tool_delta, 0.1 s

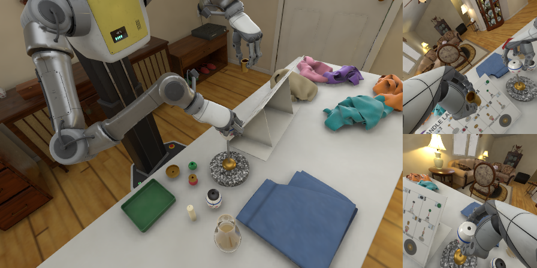R 27 471 493, 19 92 33, 86 1 -51, 48, tips 13 17 134, 26 81 135, 8 82 135, -11 46 60. L 112 348 690, 0 100 0, -66 0 75, 20, tips 16 -33 133, 26 -70 135, 7 -68 135, -11 -47 60. Camera 1492, -9 70 71, 99 12 0

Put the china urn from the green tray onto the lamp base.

R489500527500500500485t501519497i499492499m500492498r500499501 L500500500500500500485t493481493i498512497m500506497r500500500
